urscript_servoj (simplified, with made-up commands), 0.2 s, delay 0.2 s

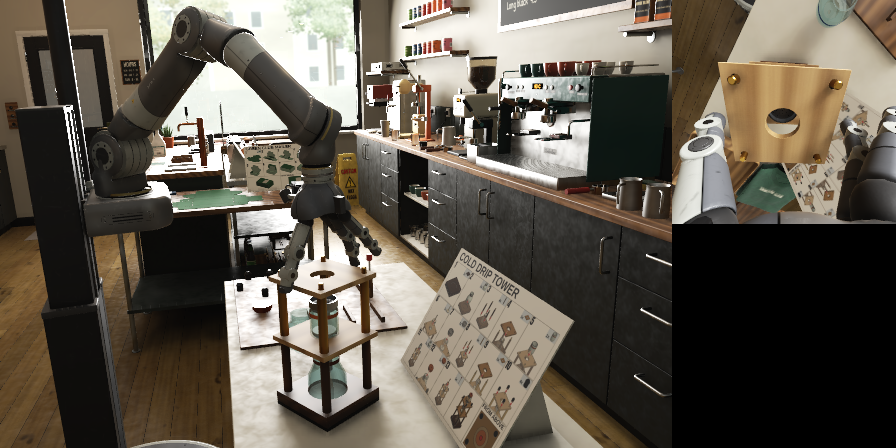R joints 43 42 -18 84 -3 66 -110, 419 -517 1071, 1 0 -100, 90 44 1, 152, tips 0 -93 176, 30 124 157, 0 91 178, -30 125 157. Torso joints 886. Base. Camera 119 -1527 1427, 30 92 -25, 95 -32 -4
servoj([0.7505, 0.7345, -0.3226, 1.4658, -0.0462, 1.1532, -1.9149])
rq_move(0)
set_thumb([0.000, -0.093, 0.176])
set_index([0.030, 0.124, 0.157])
set_middle([0.000, 0.091, 0.178])
set_ring([-0.030, 0.125, 0.157])
set_torso([0.886])
set_base([0.000, 0.000, 0.0000])

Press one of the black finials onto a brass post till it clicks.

servoj([0.6930, 0.6054, -0.3374, 1.5568, -0.0954, 1.1944, -1.8812])
set_index([0.030, 0.125, 0.157])
set_ring([-0.030, 0.124, 0.156])
set_base([0.000, 0.000, -0.0002])
